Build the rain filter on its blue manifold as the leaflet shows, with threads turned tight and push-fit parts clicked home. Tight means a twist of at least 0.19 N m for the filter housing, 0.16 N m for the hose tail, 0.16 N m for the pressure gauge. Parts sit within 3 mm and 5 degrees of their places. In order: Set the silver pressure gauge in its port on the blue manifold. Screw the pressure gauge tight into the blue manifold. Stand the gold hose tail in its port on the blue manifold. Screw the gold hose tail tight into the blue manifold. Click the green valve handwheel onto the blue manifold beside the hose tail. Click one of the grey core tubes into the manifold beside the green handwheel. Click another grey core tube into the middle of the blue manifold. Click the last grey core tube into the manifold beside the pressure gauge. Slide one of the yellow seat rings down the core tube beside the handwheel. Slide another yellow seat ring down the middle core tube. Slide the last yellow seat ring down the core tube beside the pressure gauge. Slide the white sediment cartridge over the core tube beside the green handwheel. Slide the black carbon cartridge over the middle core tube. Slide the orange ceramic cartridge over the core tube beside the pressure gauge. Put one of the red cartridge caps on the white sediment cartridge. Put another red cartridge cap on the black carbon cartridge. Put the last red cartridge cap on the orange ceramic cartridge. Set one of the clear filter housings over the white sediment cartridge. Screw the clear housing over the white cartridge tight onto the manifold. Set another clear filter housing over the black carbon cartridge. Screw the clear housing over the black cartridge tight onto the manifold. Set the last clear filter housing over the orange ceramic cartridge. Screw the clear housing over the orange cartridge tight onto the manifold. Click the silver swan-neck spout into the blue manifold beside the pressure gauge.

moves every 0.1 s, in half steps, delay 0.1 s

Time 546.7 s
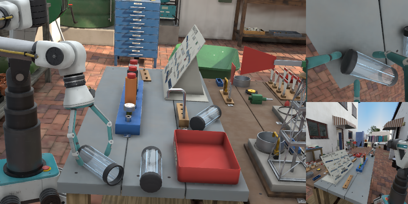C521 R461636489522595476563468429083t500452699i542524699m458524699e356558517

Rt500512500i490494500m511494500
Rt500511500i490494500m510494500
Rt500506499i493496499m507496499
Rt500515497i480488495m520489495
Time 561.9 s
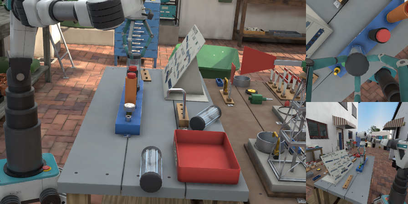C521 R486595629500600500400500495050t500469698i527516698m473517698e465540546

R500496502500652500500
R500498502500654500500
R500498502500654500500
R500496502500654498500
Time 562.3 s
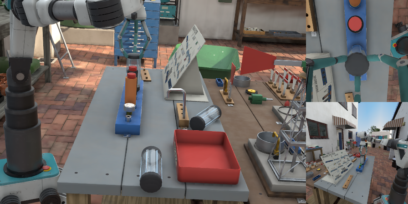C521 R486595629499600500429500570050t500469698i527516698m474517698e465540546

R500496502500646498500
R500496502500608500500
R500496502500562500500m528477488
hold
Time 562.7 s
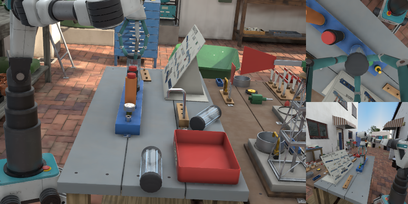C521 R486595629500600500493500600050t500468698i527515698m474516698e464540545

hold
hold
hold
Rt500513498i484491496m515488496
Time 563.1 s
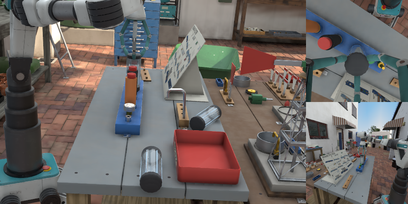C521 R486595629500600500500500600051t500467699i528515699m473516699e464540545

Rt500501500i500500501m500500501
R498496501498496500500t500499500i501500500m499500500
R498498501498488500500t500499500i501501500m499501500
R498498501500450500500t500499499i501501499m498501499
R498498501500410500500t500498500i501501500m498501500
R498498501500376500500t500494500i505503500m495503500
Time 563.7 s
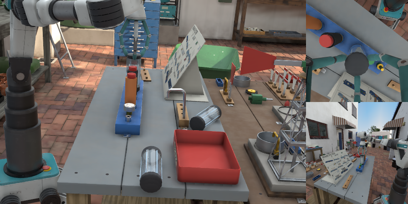C521 R486595630499600500480500598056t500465698i530517699m471518699e465540546

R498498501500360498500t500494501i505503501m495502501
R498498501500356498500t500496501
R496498501500354500500
R496496499500354500500m499500500e494488492
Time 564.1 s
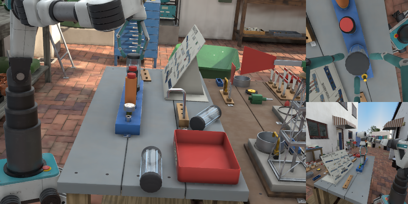C521 R486595629500600500418500557067t500459699i535520700m466520700e465542546

R498498501500354500500
R498496501500354500500
R496496501500354500500
R498498501500354500500e497502495
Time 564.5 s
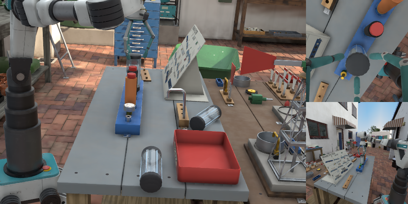C521 R486595629500600500402500481067t500459699i535520700m466520699e465540546

R498498501500354500500
R498498501500352498500
R496498501500352500500
R496498501500354500500
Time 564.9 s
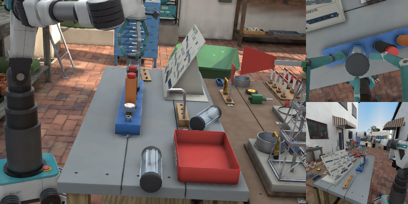C521 R486595629500600500445500416067t500459699i535520700m466520699e465541546

R498496501500354500500e497504495
R498498501500354500500
R498496501500354500500
R498498501500354500500
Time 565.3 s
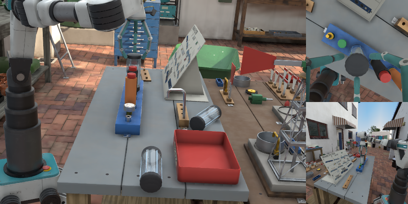C521 R486595629500600500521500402067t500459699i535520700m466520699e465541546

R498498501500354500500
R498498501500352500500e497506495
R496498501500352500500
R496498501500352500500
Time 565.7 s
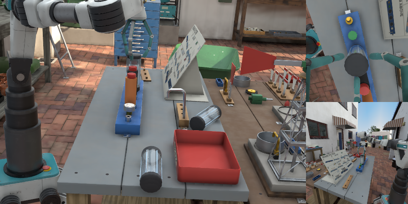C521 R486595629500600500585500447067t500459699i535520700m466520699e465542546

R498498501500354500500
R498498501500354500500e497508495
R498496501500354500500
R498496501500354500500
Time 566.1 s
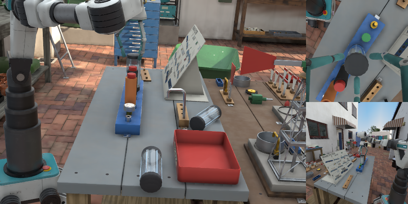C521 R486595629500600500597500523067t500459699i535520700m466520699e465544546

R498496501500360500500e497506495
R498498501500398500500
R498498501500440500500
hold
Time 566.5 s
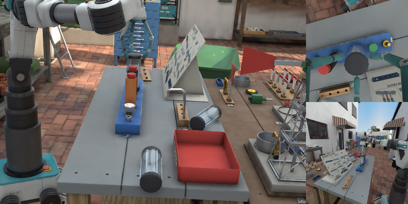C521 R486595629500600500565500576067t500459699i535520700m466520699e466544546

hold
hold
hold
R496498501500502500500t500505500i495497500m505497500
R496498501500504500500t500511500i490494500m510495500
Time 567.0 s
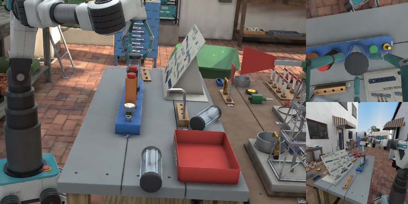C521 R486595629500600500563500578066t500460699i534520700m466519699e466544546

Rt500507500i495497500m504498500
R498496501500512500500t500508499i490494498m510495498
R498498501500548500500t500516495i479488493m521487493
R498498501498590500500t500526492i467481488m533480488
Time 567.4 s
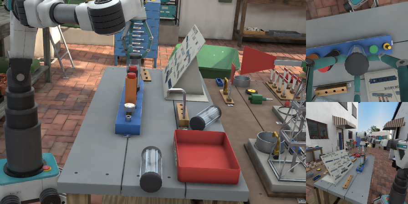C521 R486595629500600500568500573052t500467699i528516699m473516699e466544546

R498498501498624500500t500527491i466481487m533480487e495492495
R497496503498640500500t500526493
R497496503500646500500
R497496503500648500500
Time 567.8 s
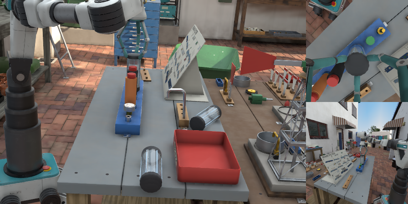C521 R486595629500600500599500512050t500468698i527516699m473516699e465543546

R498496501500648500500
R498496501500648500500e494498492
R498498501500648500500
R499498504500648498500
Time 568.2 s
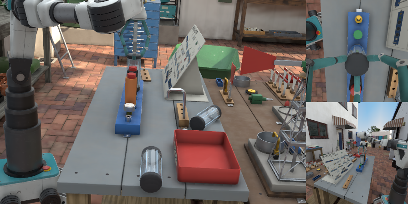C521 R486596629500600500577500437050t500468698i527516699m473516699e465543546

R499498504500648500500e495496495
R499496504500648500500
R500496502500648500500
R500498502500648500500
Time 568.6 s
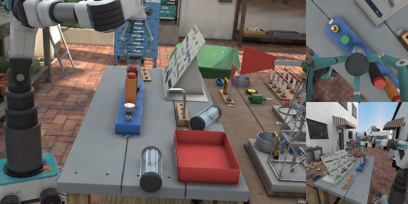C521 R486596629500600500508500400050t500469698i527516699m473516699e465542546

R500498502500648500500e494496492
R500498502500648500500
R500496502500648500500
R500496502500648500500
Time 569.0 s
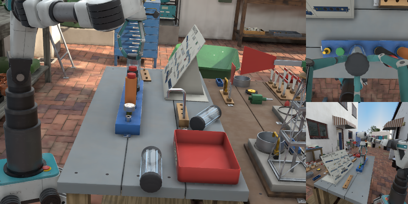C521 R486596629500600500434500425050t500469698i527516699m473516699e465541546

R498498501500648500500e495492495
R498498501500648500500
R498498501500648500500
R498498501500648500500
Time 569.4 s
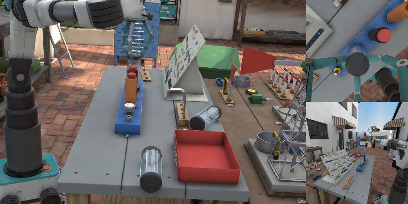C521 R486596629500600500400500495050t500469698i527516699m474516699e464540545

R498498501498648500500
R498496501498648500500e496496493
R498498501498648500500
R498496501500648500500
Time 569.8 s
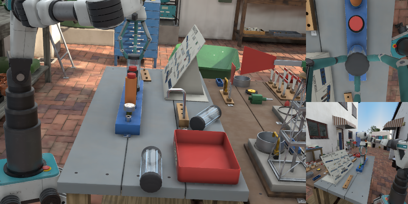C521 R486596629500600500427500568050t500469698i528516699m474516699e464539545

R498498501500648498500
R498498501500642498500
R498496501500604500500
R498496501500560500500
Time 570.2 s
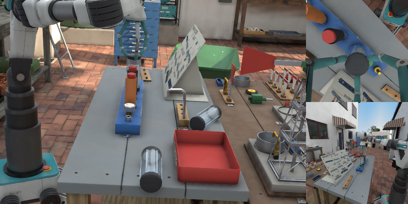C521 R486596629500600500494500600050t500469698i527516699m474516699e464539545

Re497494497
hold
hold
hold
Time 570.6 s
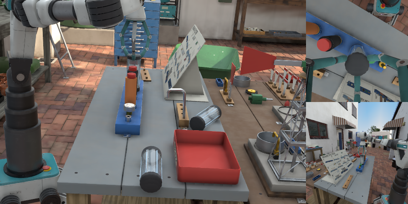C521 R486596629500600500504500600050t500468698i528516699m473516699e464539545

hold
Rt500513497i482490495m517489495
R498496501500498500500t500501500i500500501m500500501
Rt500499500i501500500m499500500
R498498501500488500500t500499500i501501500m499501500
R498498501500452500500t500499499i501501499m499501499
R498498501500410500500t500498500i502501500m498501500e497504495
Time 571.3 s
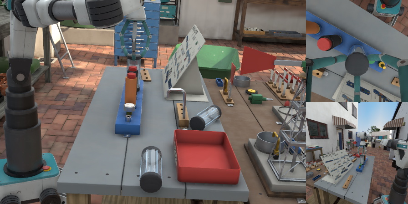C521 R486596629500600500497500600055t500466698i530518699m471517699e464539545

R498498501500378500500t500494500i505502500m494503500
R498498501500362498500t500494501
R498498501500356498500t500496501i503502500
R498498501500354498500e499504496
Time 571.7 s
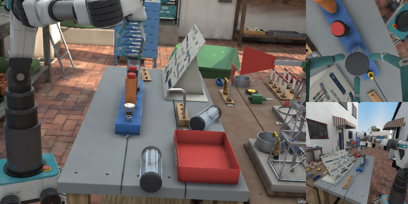C521 R486596629500600501434499575066t500460699i534519699m466520699e464540545

R496496501498354500500
R496498501498354500500
R496496501500354500500
R498498501500354500500e497504495
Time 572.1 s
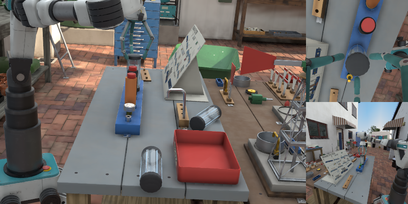C521 R486596629500600500400500505067t500460699i534520699m466520699e465540546

R498498501500354500500
R498498501500352500500
R496498501500352500500
R498498501500352500500
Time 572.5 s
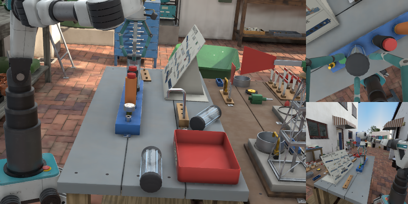C521 R486596629500600500427500432067t500460699i534520699m466520699e465541546

R498496501500354498500e496506493
R498496501500354498500
R498498501500354500500
R498498501500354500500
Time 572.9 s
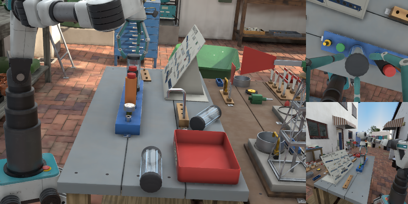C521 R486596629500600500497500400067t500460699i534520699m466520699e465542546

R498498501500354500500e497508495
R498498501500354500500
R496496501500354500500
R496498501500354500500e497502497
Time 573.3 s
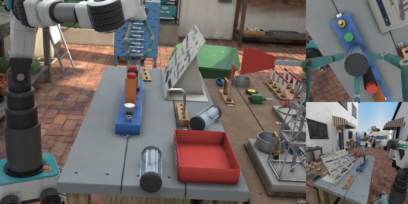C521 R486596629500600500569500428067t500460699i534520699m466520699e465543546

R498498501500354500500
R498496501500352500500
R498498501500352500500
R498498501500352500500
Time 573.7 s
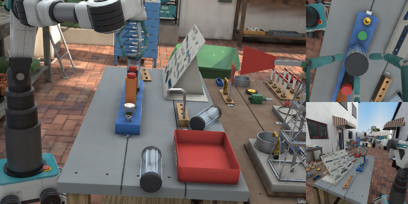C521 R486596629500600500600500499067t500460699i534520699m466520699e465543546

R498498501500354500500e497506495
R496496501500362500500
R496496501500398500500
hold
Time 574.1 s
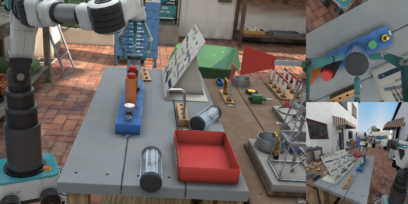C521 R486596629500600500574500567067t500460699i534520699m466520699e465544546

R498498501500476500500
hold
hold
hold
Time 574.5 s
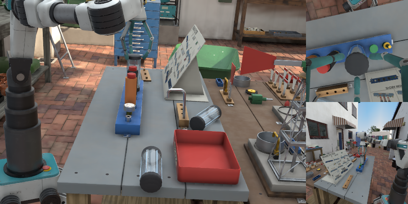C521 R486596629500600500566500575067t500460699i534520699m466520699e465544546

Rt500505500i496497500m504497500
R498498501500502500500t500511500i491495500m509495500
R498498501500504500500t500504500i495497500m504497500
R498498501500512500500t500512498i485491497m515491497
R498498501500548500500t500521494i474485491m525485492
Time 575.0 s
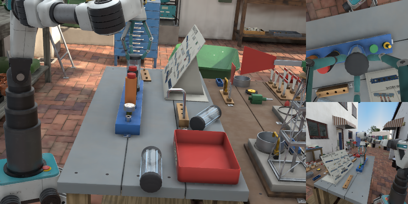C521 R486596629500600500568500573053t500466699i529516699m472516699e465544546

R498498501498590500500t500528491i466481487m532481488
R498498501498624500500i467482488e495492495
R497498503498638500500t500525493
R497496503500644498500i467482488
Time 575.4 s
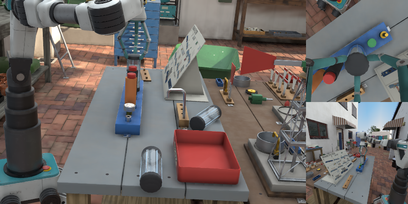C521 R486596629500600500596500527050t500468698i527515699m473516698e465543546

R498498501500646498500
R498498501500646500500
R498498501500646500500
R498498501500646500500e495498495
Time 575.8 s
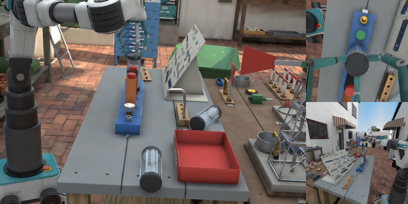C521 R486596629500600500587500451050t500468698i527516699m473516699e465543546

R498498501500648500500
R497496503500648500500
R498498501500648500500e494496492
R500498502500646500500
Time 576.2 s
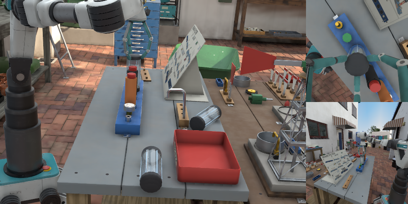C521 R486596629500600500525500403050t500469698i527516699m473516699e465543546

R500498502500646500500
R500498502500646500500e494496492
R498498501500646500500
R498498501500648500500m532480488
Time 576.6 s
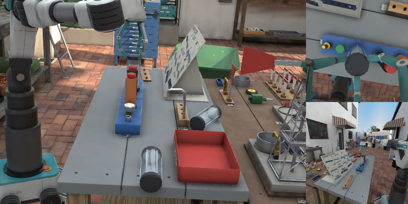C521 R486596629500600500449500414050t500469698i527516699m473516699e465541546

R498498501500648498500
R498498501500648500500e494496492
R498498501500646500500
R500498502500646500500
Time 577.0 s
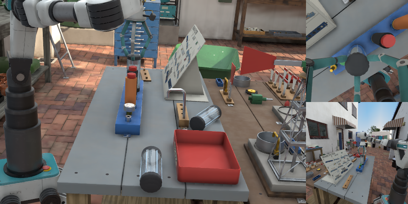C521 R486597629500600500403500477050t500469698i527516699m473516699e464541545

R500498502500646500500
R498498501500646500500e497494495
R498498501500646500500
R498498501498648500500
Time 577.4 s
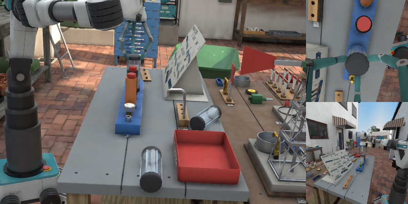C521 R486597629500600500415499553050t500469698i528516699m474516699e464540545

R498498501498648500500
R498498501498648500500
R498498501500640500500m530479488
R498498501500602498500e496496493
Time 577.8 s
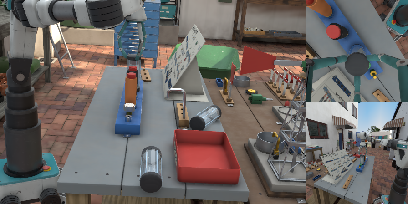C521 R486597629500600500478500598050t500468698i528515699m474516698e464540545

hold
R498496501500524500500
hold
hold
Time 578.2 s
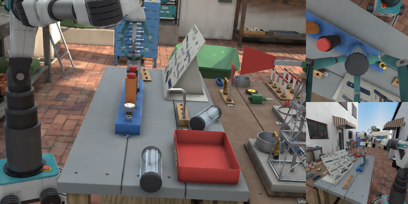C521 R486597629500600500504500600050t500468698i527515699m473516698e464539545

hold
R498496501498498500500t500512497i483491495m516489495
Rt500499500i500500501m500500501
R498496501498496500500i501500500m499500500
R498498501500488500500t500499500i501501500m499501500
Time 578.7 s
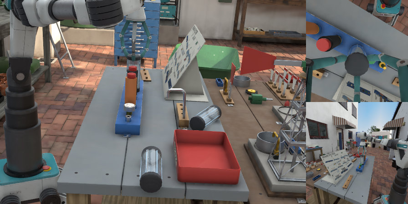C521 R486597629500600500503500600054t500466698i529517699m472516699e464539545

R498498501500452498500t500499500i501501500m499501500
R498498501500410500500t500498500i502501500m498501500
R498498501500376500500t500494500i506502500m495503500
R498498501500360500500t500495501i505502500m495503500e497504495
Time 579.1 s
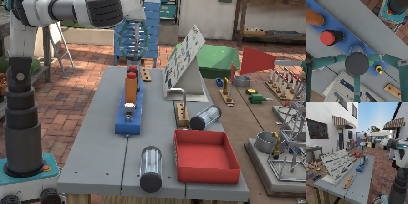C521 R486597629500600500466500594059t500464698i532518699m469518699e464540545

R498498501500354500500m496502500
R496498501500352500500t500499501
R496498501500352500500
R498498501500352500500
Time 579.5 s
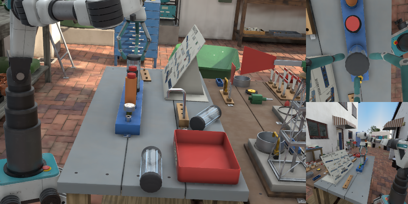C521 R486597629500600500409500542067t500460699i535520699m466520699e464540545

R498496501500352498500e497504495
R498496501500352498500
R498498501500352500500
R498496501500352500500
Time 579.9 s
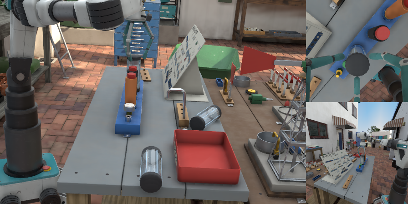C521 R486597629500600500407500464067t500460700i535520699m466520699e465541545

R498498501500352500500e497506495
R496498501500352500500
R496498501500352500500
R498498501500360500500
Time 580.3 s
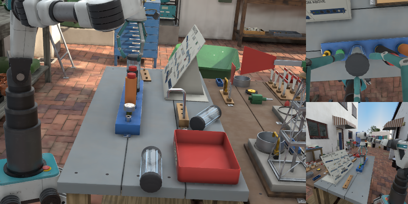C521 R486597629500600500462500408067t500460700i535520699m466520699e465542546

R498498501500398500500
R498498501500440500500
hold
hold
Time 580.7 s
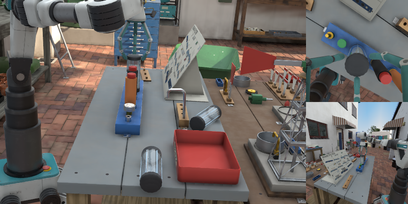C521 R486597629500600500506500400067t500460700i535520699m466520699e465543546

hold
hold
R498496501500502500500t500506500i495498500m504498500
R498496501500504500500t500511500i490495500m509495500
Rt500504499i494497499m505497499
